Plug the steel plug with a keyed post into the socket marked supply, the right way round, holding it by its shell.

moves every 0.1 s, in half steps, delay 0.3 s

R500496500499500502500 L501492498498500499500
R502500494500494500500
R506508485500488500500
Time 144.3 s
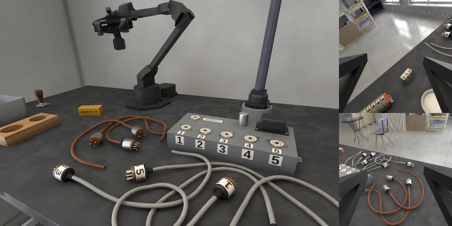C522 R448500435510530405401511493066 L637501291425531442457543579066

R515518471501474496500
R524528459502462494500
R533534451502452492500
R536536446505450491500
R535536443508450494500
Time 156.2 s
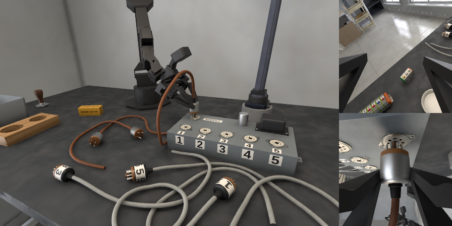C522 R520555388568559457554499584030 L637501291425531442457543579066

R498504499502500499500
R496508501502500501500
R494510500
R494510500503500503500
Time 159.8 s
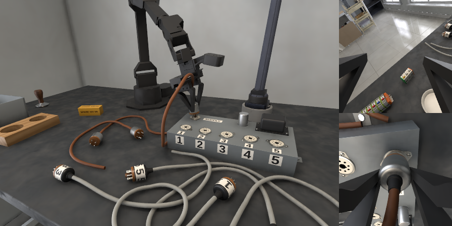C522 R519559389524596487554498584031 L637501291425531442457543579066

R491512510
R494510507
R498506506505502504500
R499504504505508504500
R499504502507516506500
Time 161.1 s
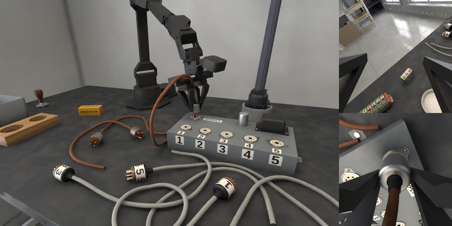C522 R519559388511599489584496554030 L637501291425531442457543579066

R495502503504592507500
R495502503503592505500
R494502505501594504500
R496502505501592504500
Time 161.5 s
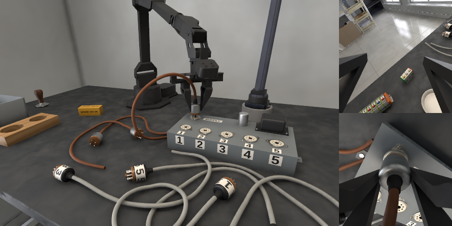C522 R518559388499600491600502505030 L637501291425531442457543579066

R496502505501582504500
R496502505501570502500
R498502506501554502500
R498502506501542502500
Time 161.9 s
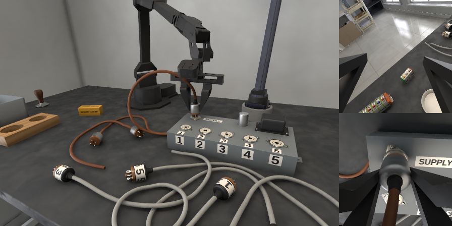C522 R517559388493600494588503453030 L637501291425531442457543579066

R499502504501530502500
R499502504502522501500
R499502504502516501500
R499502504502514501500
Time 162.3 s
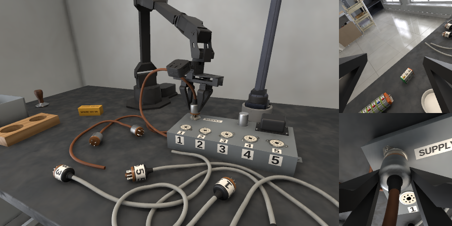C522 R517559388491599496570503429030 L637501291425531442457543579066

hold
hold
hold
R498510508503500503500
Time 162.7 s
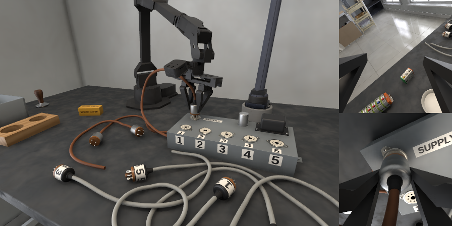C522 R517560388490599496563503422030 L637501291425531442457543579066

R495520511505498506500
R494530515
R493540519509496507500
R491548523510498507500
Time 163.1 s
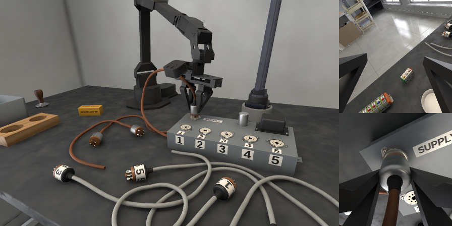C522 R517560388490599497562504421030 L637501291425531442457543579066

R490554526514498508500
R490556528
R489554530
R489556530517498507500
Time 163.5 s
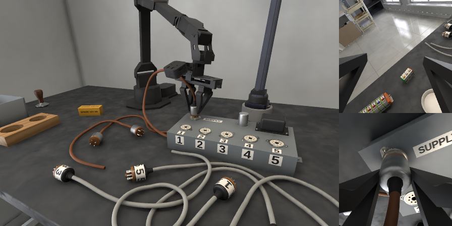C522 R516561388490599496562503422031 L637501291425531442457543579066

hold
hold
R490542528515500506500
R493520519509500505500
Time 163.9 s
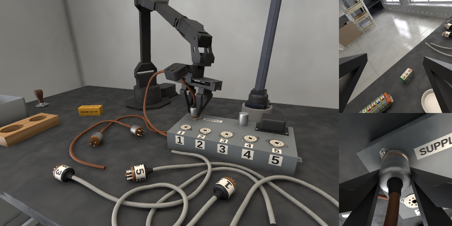C522 R516562388490599496562503422031 L637501291425531442457543579066

R497500510501498502500
R499490504498498499500
R500482500496498499500
R500480500
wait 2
R502478499496498499530
hold
R503476497
R506476495495498496500
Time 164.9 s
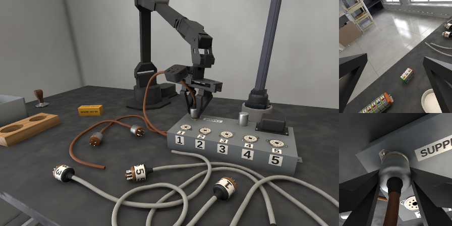C522 R517563388490599496563503422030 L637501291425531442457543579066

R515478504494500492500
R530478517494500486500
R552472529490500476500
R575462534489498468500
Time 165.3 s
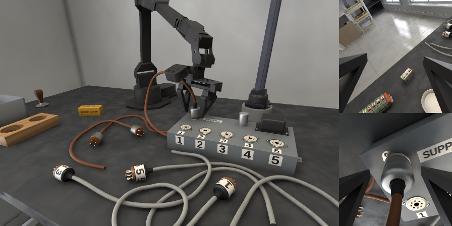C522 R517563389489599497563505422060 L637501291425531442457543579066

R605440524483496458500
R624424511481496449500
R623426494483496449500
R608432479484496456500
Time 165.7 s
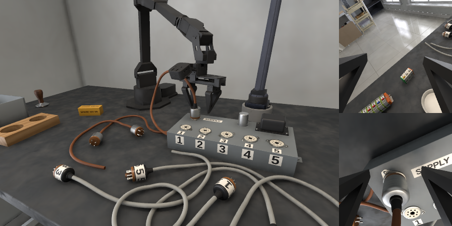C522 R524561393500600495563496423060 L637501291425531442457543579066

R582442467487498465500
R557450467489500474500
R537464473
hold
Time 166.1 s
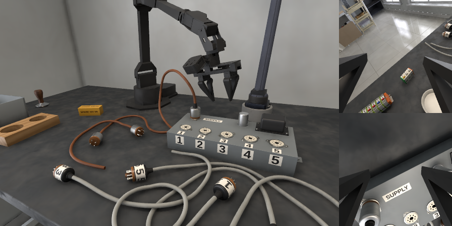C522 R540554394523597489561477424060 L637501291425531442457543579066

R511478484494500492500
hold
hold
hold
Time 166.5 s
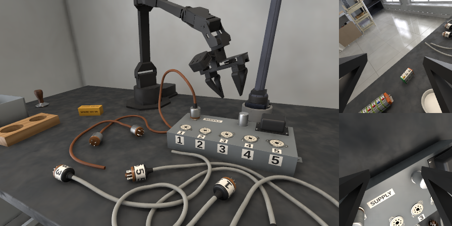C522 R546550391530595487559471425060 L637501291425531442457543579066

hold
hold
hold
hold
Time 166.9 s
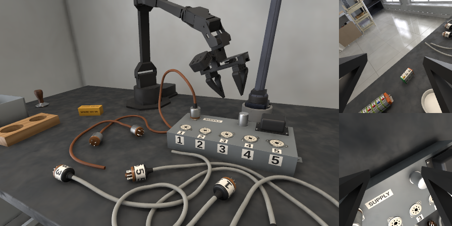C522 R546550391531594487559470425060 L637501291425531442457543579066

hold
hold
hold
hold
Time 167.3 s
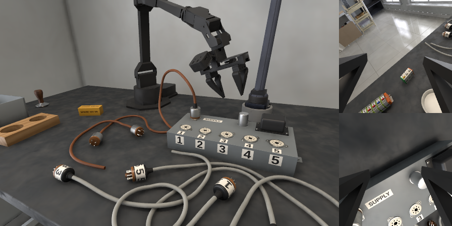C522 R546550391531594487559470425060 L637501291425531442457543579066

hold
hold
hold
hold
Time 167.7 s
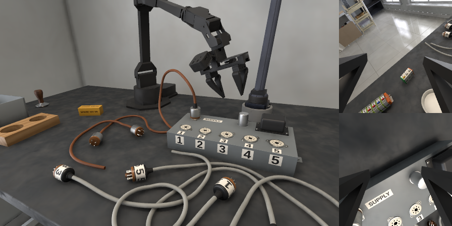C522 R546550391531594487559470425060 L637501291425531442457543579066

done
